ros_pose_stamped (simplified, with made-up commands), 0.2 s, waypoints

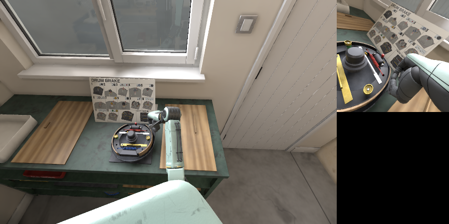R 145 596 76, -17 -3 -98, -15 99 0, 0, tips 22 48 129, 25 63 131, 8 53 89, -14 48 79. Base. Head 70 48. Camera 57 74 804, 23 63 -74, 94 -34 0
pose: {position: {x: 0.1451, y: 0.5956, z: 0.0755}, orientation: {x: 0.076, y: -0.993, z: 0.008, w: 0.087}}
gripper: {position: 0.0000}
thumb: {thumb_x: 0.0222, thumb_y: 0.0481, thumb_z: 0.1291}
index: {index_x: 0.0253, index_y: 0.0627, index_z: 0.1308}
middle: {middle_x: 0.0079, middle_y: 0.0527, middle_z: 0.0891}
ring: {ring_x: -0.0136, ring_y: 0.0484, ring_z: 0.0788}
base: {forward: 0.0000, left: 0.0000, turn_left: 0.000}
head: {pan: 1.222, tilt: 0.837}

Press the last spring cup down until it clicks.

pose: {position: {x: 0.1443, y: 0.5949, z: 0.0636}, orientation: {x: 0.076, y: -0.993, z: 0.007, w: 0.087}}
thumb: {thumb_x: 0.0223, thumb_y: 0.0495, thumb_z: 0.1277}
index: {index_x: 0.0251, index_y: 0.0604, index_z: 0.1293}
middle: {middle_x: 0.0079, middle_y: 0.0517, middle_z: 0.0858}
ring: {ring_x: -0.0136, ring_y: 0.0484, ring_z: 0.0754}
base: {forward: 0.0002, left: 0.0000, turn_left: 0.000}
